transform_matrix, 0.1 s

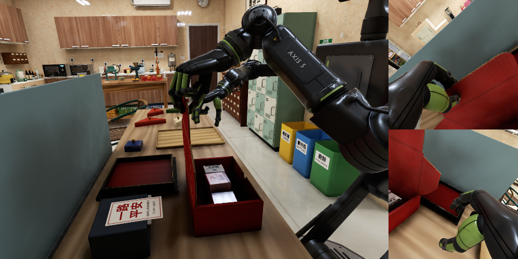R 484 -195 958, 22 36 -91, 96 7 26, 64, tips 15 7 125, 24 86 125, 7 86 125, -10 41 66, -22 39 60. L 613 94 1081, 27 -3 -96, -96 11 -27, 1, tips 15 -38 123, 23 -54 125, 6 -55 125, -10 -40 66, -21 -39 59. Base. Camera 698 572 1187, -20 -93 -31, -98 22 -3
right matrix: -0.154 0.964 0.217 0.484 0.931 0.068 0.359 -0.195 0.331 0.257 -0.908 0.958; gripper: 0.064; thumb: 0.015 0.007 0.125; index: 0.024 0.086 0.125; middle: 0.007 0.086 0.125; ring: -0.010 0.041 0.066; little: -0.022 0.039 0.060
left matrix: -0.111 -0.956 0.271 0.613 -0.994 0.106 -0.033 0.094 0.003 -0.273 -0.962 1.081; gripper: 0.001; thumb: 0.015 -0.038 0.123; index: 0.023 -0.054 0.125; middle: 0.006 -0.055 0.125; ring: -0.010 -0.040 0.066; little: -0.021 -0.039 0.059
base: 0.000 0.000 0.000

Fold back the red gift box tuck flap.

right matrix: -0.154 0.964 0.217 0.484 0.931 0.068 0.359 -0.195 0.331 0.258 -0.908 0.958; index: 0.024 0.085 0.125; little: -0.021 0.039 0.060
left matrix: -0.111 -0.952 0.284 0.613 -0.994 0.107 -0.032 0.094 0.001 -0.286 -0.958 1.079; gripper: 0.004; thumb: 0.015 -0.037 0.125; index: 0.024 -0.056 0.125; middle: 0.006 -0.057 0.125; little: -0.021 -0.039 0.060
